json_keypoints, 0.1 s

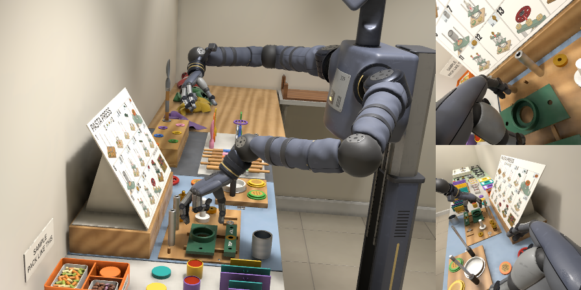R 502 -244 1058, -43 53 -73, 78 62 0, 89, tips 15 -5 124, 24 99 125, 6 99 125, -9 40 66, -21 39 59. L 544 274 880, 1 14 -99, -100 6 0, 74, tips 15 -2 125, 24 -92 125, 6 -92 125, -10 -41 66, -22 -39 60. Base. Camera 717 1595 1521, -14 -94 -31, -99 13 6
{"right": {"points": [552.9, -307.8, 1145.4, 459.3, -277.6, 1057.8, 544.4, -210.0, 1057.5], "thumb": [15.1, -5.1, 124.1], "index": [23.5, 98.7, 125.3], "middle": [6.2, 98.5, 125.0], "ring": [-9.4, 40.4, 65.5], "little": [-20.9, 38.7, 59.2]}, "left": {"points": [543.3, 256.7, 999.0, 497.1, 276.4, 880.3, 591.3, 270.9, 880.2], "thumb": [14.7, -2.4, 124.8], "index": [23.7, -91.6, 125.3], "middle": [6.1, -91.8, 125.3], "ring": [-10.1, -40.6, 66.4], "little": [-21.7, -39.2, 59.8]}, "base": [0.0, 0.0, 0.000]}

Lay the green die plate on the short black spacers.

{"right": {"points": [553.1, -307.7, 1145.2, 459.5, -277.4, 1057.7, 544.5, -209.9, 1057.4], "thumb": [15.2, -4.3, 124.1], "index": [23.4, 98.2, 125.3], "middle": [6.1, 99.3, 125.0], "ring": [-9.5, 40.6, 65.5], "little": [-20.6, 38.7, 59.3]}, "left": {"points": [543.3, 256.3, 990.0, 497.2, 274.7, 870.9, 591.7, 270.0, 871.2], "thumb": [14.8, -2.2, 124.7], "index": [23.9, -91.4, 125.1], "middle": [6.1, -92.0, 125.3], "ring": [-10.2, -40.7, 66.5], "little": [-21.5, -39.2, 59.7]}, "base": [-0.1, 0.0, 0.000]}
